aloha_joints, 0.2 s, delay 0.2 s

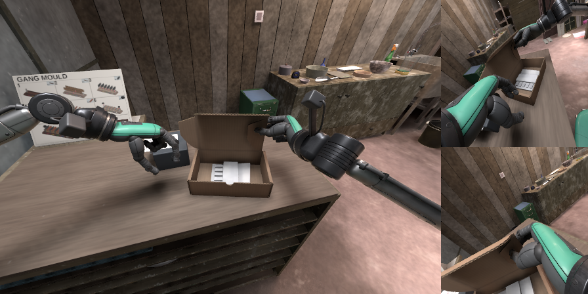R joints 50 51 -48 127 18 -54 124, 553 -59 167, 45 79 -42, 87 -49 3, 1, tips 14 42 121, 23 57 124, 4 59 127, -10 42 56, -22 42 51. L joints 51 80 -36 124 107 -56 -3, 421 180 137, -9 -29 -95, -71 68 -14, 39, tips 15 -19 124, 24 -74 125, 6 -74 126, -10 -40 66, -21 -39 60. Torso joints 240. Base. Head 6 32. Camera 144 9 423, 77 8 -63, 10 -100 -1
[0.887, 1.399, -0.634, 2.167, 1.862, -0.974, -0.057, 0.41, 0.015, -0.019, 0.124, 0.024, -0.074, 0.125, 0.006, -0.074, 0.126, -0.010, -0.040, 0.066, -0.021, -0.039, 0.060, 0.878, 0.884, -0.843, 2.210, 0.312, -0.948, 2.162, 0.02, 0.014, 0.042, 0.121, 0.023, 0.057, 0.124, 0.004, 0.059, 0.127, -0.010, 0.042, 0.056, -0.022, 0.042, 0.051, 0.240, 0.000, 0.000, 0.000, 0.099, 0.552]

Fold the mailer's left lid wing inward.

[0.865, 1.407, -0.633, 2.076, 1.900, -0.892, 0.134, 0.41, 0.015, -0.020, 0.124, 0.024, -0.074, 0.125, 0.006, -0.074, 0.126, -0.010, -0.040, 0.066, -0.021, -0.039, 0.060, 0.872, 0.874, -0.853, 2.197, 0.305, -0.959, 2.165, 0.00, 0.018, 0.061, 0.113, 0.022, 0.046, 0.120, 0.005, 0.043, 0.118, -0.010, 0.042, 0.056, -0.021, 0.041, 0.051, 0.239, 0.000, 0.000, 0.000, 0.097, 0.552]
